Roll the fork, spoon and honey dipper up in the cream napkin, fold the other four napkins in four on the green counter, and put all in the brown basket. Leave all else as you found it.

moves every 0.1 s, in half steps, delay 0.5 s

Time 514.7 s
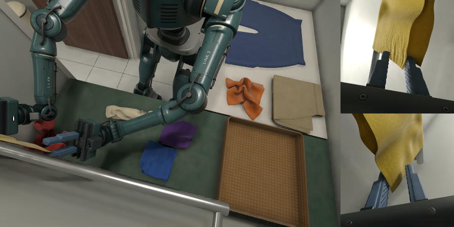C569 R366596277462420454521444580026e399604367 L430592261458418461479550416025e519608301

hold
hold
hold
hold
hold
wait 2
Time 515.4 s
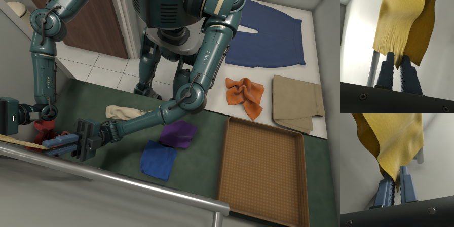C569 R366596277461420454520444580002e398604367 L430592261459417461478550416003e519608302

hold
hold
hold
hold
hold
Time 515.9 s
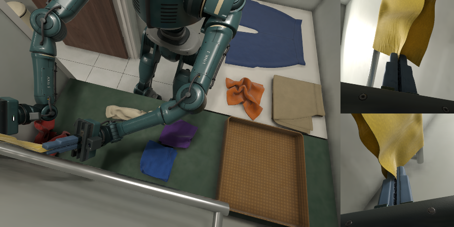C569 R366596277461420454520444580002e398604367 L430592261459417461478550416002e519608302

hold
R512496498504502498500 L512498500504500498500
R526492498506504494500 L526494498510500496500e542486480
R542488498508506488500 L542490494516500494500e560476471
R552488496510510484500 L550490494520500494500
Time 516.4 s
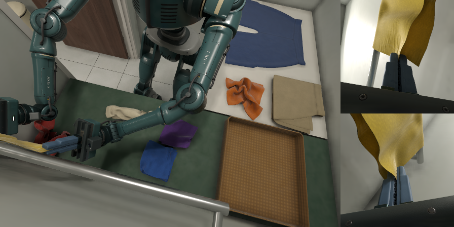C569 R366596277461420454520444580002e398604367 L430592261459417461478550416002e519608302

R554486493512510484500e494468498 L554490495522500494500
R554484493514510486500 L554488495522500494500
R556486495520508488500 L556488493524500494500
R558488493522506490500 L558490493524500494500
R558486493522504492500 L558492495524500494500
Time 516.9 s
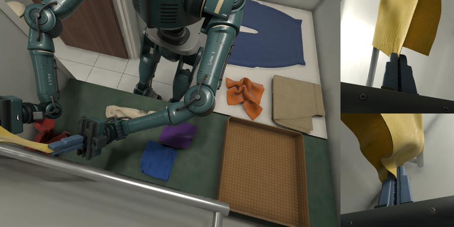C569 R373594276454425452519439577002e395599368 L436591260456423454480558421002e531604297

R560488493524504492500 L560490493524500494500
R558488495524504492500e504472494 L558492493524500494500e568472503
R556490495524504490500 L554492495524500494500
R550492498524504490500 L550494496526500494500
R546496500524502492500 L546496496526500494500
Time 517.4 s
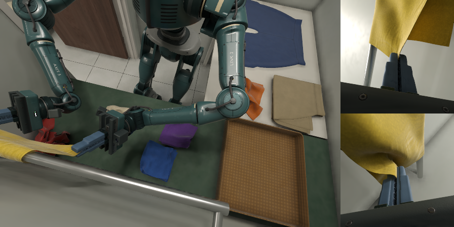C569 R388590275442440445517425564002e394591368 L452588259452438439484575436002e552600294

R540498502524502492500 L540498500524500494500
R534500502524502492500 L536502502524500494500
R530502502524500494500 L532502500524498494500
R530504502524498494500 L530502500524498494500
R528504502526498494500 L528504502526500494500
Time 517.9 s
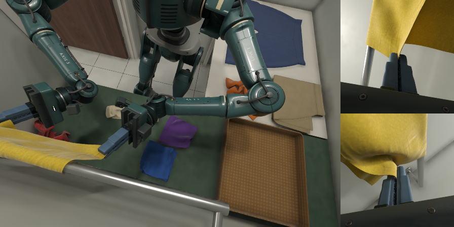C569 R403588274435460435512411544002e396586366 L467586257449457426489589456002e570593297

R528504502526498494500 L530504504526500494500
R528504504524498494500e504478498 L528502504524500492500
R526504504524498494500e510478494 L526504502524500492500
R524504504526498492500e508482496 L526506502526500494500e528476514
R522506504526498492500 L524506504526500494500
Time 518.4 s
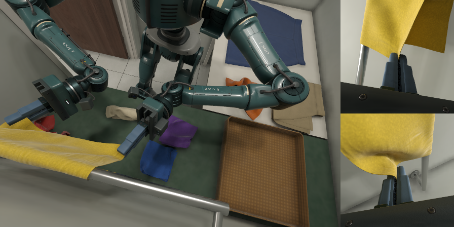C569 R412588274434480428506403522002e397582365 L476587258447478418494597477002e581588301

R520502506524498494500 L522502506526500494500
R520506506524498494500 L520506506526500494500
R518506506526498494500 L518506506526498492500
R516506508526498494500 L516506508526498492500
R512504510526498494500 L514506510526500494500
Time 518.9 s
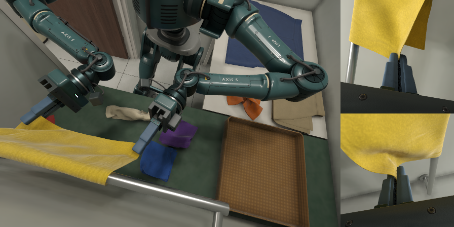C569 R420589275434501425499400499002e398577364 L483588259446500416500600500002e589582305

R510506512526498492500 L510506512526500494500
R508506514524498492500 L508506512524500494500
R506506514524498492500 L504506514526500492500
R504508514524498492500 L504508514526500492500
R502510514524498492500e498486504 L502510514526500494500
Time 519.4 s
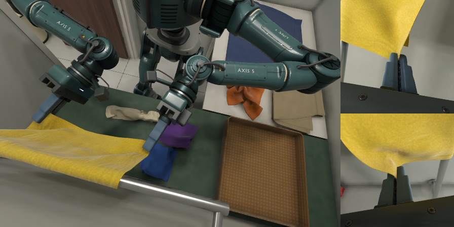C569 R424591277437523426494403475002e400575363 L488589261447524418507597524002e593579308

R500510514524498492500e498488504 L502510514524500494500
R500510516526498492500 L502510516524500494500
R500512516526498492500 L500512516526500494500
R500512516524498492500 L500514516526498492500
R498514518524498492500 L500514518524500492500
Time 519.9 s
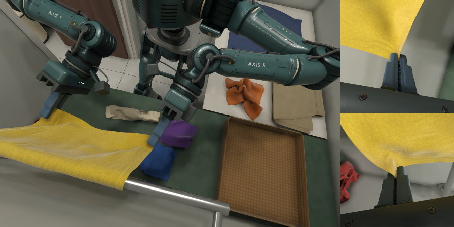C569 R426593281441544432488412454002e400572364 L490591264449546427513588546002e592575308

R496516518524498492500 L498514518524500494500
R498516520524498492500 L498514518526500494500
R498516520526498490500 L498516520526500494500e486486494
R496516522526498490500 L498516522524498494500
R494516524524498492500e496486506 L496516524524500494500
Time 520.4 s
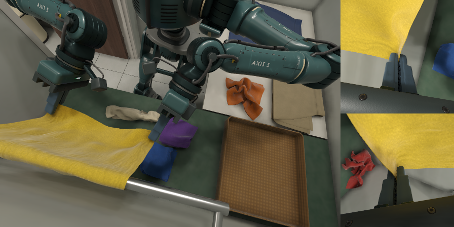C569 R426595286446563444483426435002e399571364 L490594269453564440517574565002e590573307

R492516526524498492500e494478510 L494516524526500492500
R488514528524498492500e490478514 L490516528526500492500
R476518534524498492500e484470522 L478518534526500494500
R464520540524500492500e478470528 L466522540524500494500
R458520540522500492500e474486528 L460522542522500494500
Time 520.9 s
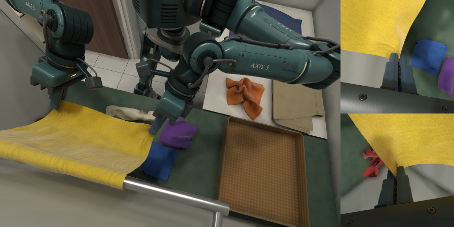C569 R426600291453578459479445419002e398571365 L490598275457579456521556580002e586570305

R458518536520500494500 L460518538518500494500
R468516530516500496500 L468516528514500496500
R478510520510500496500 L478510520510500498500
R490504510506500498500 L490504510
L498500504502500500500
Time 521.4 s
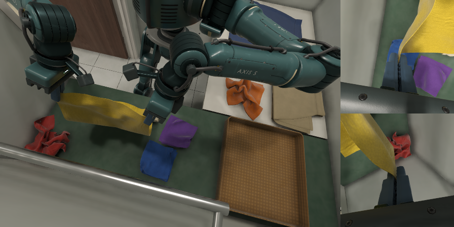C569 R419604300460589477477466409002e393565371 L484603284462590476524534591002e577568300

R500500500 L500500500
hold
hold
hold
hold
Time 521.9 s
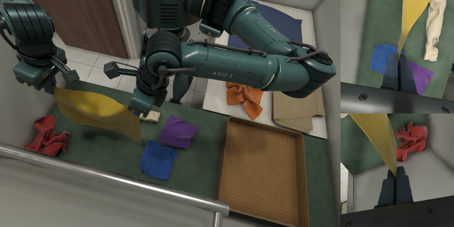C569 R413607306463592486476477406002e390566374 L477606290465592485525525594002e571568298

hold
hold
hold
hold
hold
